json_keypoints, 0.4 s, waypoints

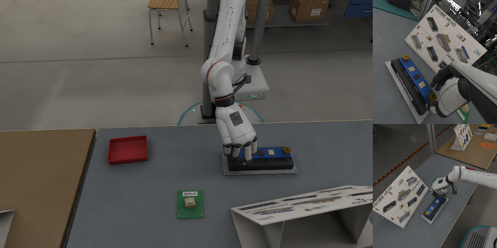R 630 -85 87, 0 1 -100, 93 37 0, 41, tips 22 34 177, 33 97 178, 9 97 178, -14 57 94, -31 55 84. Base. Camera 1148 -279 840, -66 2 -75, 7 100 -4
{"arm": {"points": [630.3, -86.0, 207.5, 601.7, -96.4, 87.4, 658.8, -73.6, 87.5], "thumb": [22.0, 34.0, 176.9], "index": [33.4, 96.9, 177.5], "middle": [8.8, 96.7, 177.9], "ring": [-13.8, 57.3, 93.7], "little": [-30.7, 55.1, 84.2]}, "base": [0.0, 0.0, 0.000]}

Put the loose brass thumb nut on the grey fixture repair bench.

{"arm": {"points": [623.8, -89.5, 207.6, 595.4, -99.7, 87.6, 650.8, -77.4, 87.5], "thumb": [20.9, 35.5, 176.5], "ring": [-13.9, 57.2, 93.7], "little": [-30.4, 55.0, 84.1]}, "base": [0.2, -0.1, 0.000]}
